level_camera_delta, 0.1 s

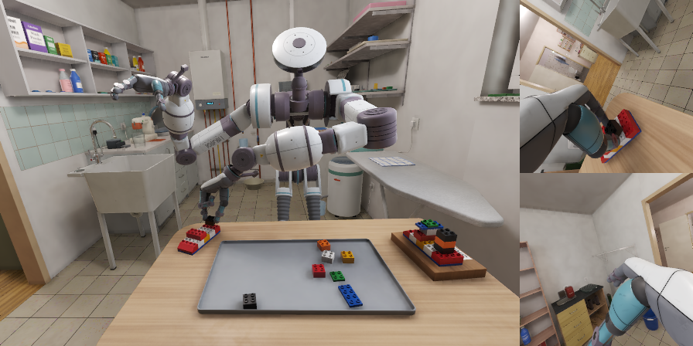R -403 -12 862, 10 54 -84, -85 -39 -36, 119, tips 21 -14 152, 30 130 154, 6 130 155. L -203 404 802, -22 90 -37, 90 3 -44, 13, tips 32 -33 153, 25 -78 155, 9 -56 78. Camera 482, -1 29 96, 100 5 0

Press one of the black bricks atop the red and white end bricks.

R500500500500500500500t500500500 L486504510500501500487t498468489i503529488m500500500
